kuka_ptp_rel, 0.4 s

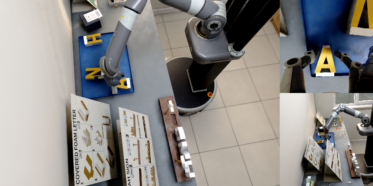R joints 15 60 51 90 141 -69 -14, 645 178 35, 4 -6 -100, -3 -100 6, 48, tips 0 -37 176, 30 125 157, 0 35 178, -30 125 157. Torso joints 746. Base. Camera 562 663 1125, -6 -35 -94, -99 15 0

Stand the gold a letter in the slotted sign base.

PTP_REL {A1 0.03, A2 -0.03, A3 0.00, A4 0.10, A5 -0.04, A6 0.06, A7 0.03}
GRIP(38.0)
SET_thumb({thumb_x 0.0, thumb_y 5.1, thumb_z 0.0})
SET_middle({middle_x 0.0, middle_y -4.6, middle_z 0.1})
